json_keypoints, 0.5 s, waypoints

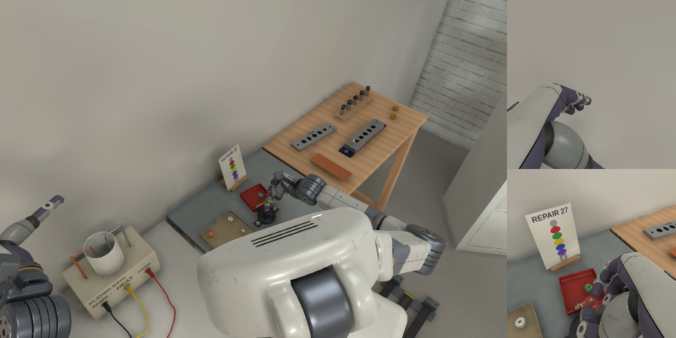R 406 -562 126, 49 28 -83, 49 -87 0, 5, tips 18 32 107, 18 60 108, 7 44 68, -10 41 60, -22 40 55. L 555 24 621, 51 -86 -3, -85 -50 -16, 96, tips 15 12 123, 21 -106 124, 4 -106 125, -13 -107 122, -28 -104 102. Base. Camera 22 145 1098, 37 -58 -73, -85 -53 0
{"right": {"points": [347.8, -595.1, 224.9, 400.1, -550.5, 125.7, 412.6, -572.6, 125.6], "thumb": [18.1, 31.6, 106.8], "index": [18.0, 60.4, 108.0], "middle": [6.6, 43.6, 67.6], "ring": [-10.2, 40.9, 60.2], "little": [-21.6, 40.5, 54.9]}, "left": {"points": [494.1, 127.2, 624.7, 505.7, -4.9, 611.7, 604.6, 52.9, 629.9], "thumb": [15.0, 12.0, 123.1], "index": [21.1, -105.7, 124.2], "middle": [4.0, -106.2, 125.3], "ring": [-12.6, -106.9, 121.5], "little": [-28.2, -104.4, 102.2]}, "base": [0.0, 0.0, 0.000]}

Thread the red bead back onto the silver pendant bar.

{"right": {"points": [353.4, -590.0, 219.4, 407.0, -548.8, 119.7, 417.4, -567.7, 119.8], "thumb": [17.6, 33.8, 105.2], "index": [18.2, 56.8, 106.4], "ring": [-10.3, 41.0, 59.8], "little": [-21.3, 40.4, 54.9]}, "left": {"points": [494.4, 127.3, 624.5, 506.0, -4.9, 611.6, 604.9, 52.9, 629.7]}, "base": [0.1, 0.3, 0.000]}
